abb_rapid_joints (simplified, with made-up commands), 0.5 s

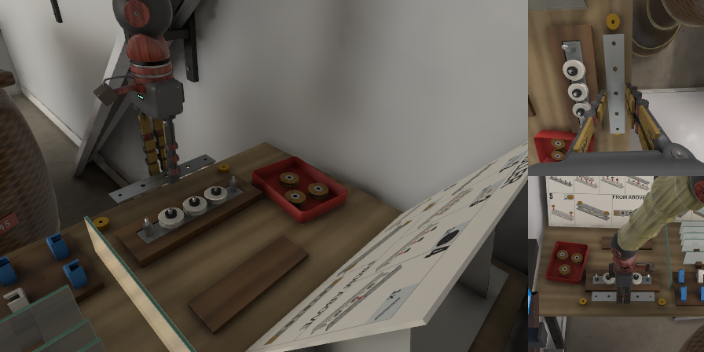R joints -29 6 44 106 0 24 -41, 409 212 68, 0 0 -100, -94 34 0, 35. Torso joints 262. Camera 790 -201 418, -32 76 -56, 91 42 5
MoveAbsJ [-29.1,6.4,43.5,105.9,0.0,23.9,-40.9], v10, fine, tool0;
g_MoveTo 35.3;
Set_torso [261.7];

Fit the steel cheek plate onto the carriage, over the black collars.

MoveAbsJ [-22.1,11.4,40.0,98.5,0.0,30.2,-48.0], v200, fine, tool0;
g_MoveTo 25.5;
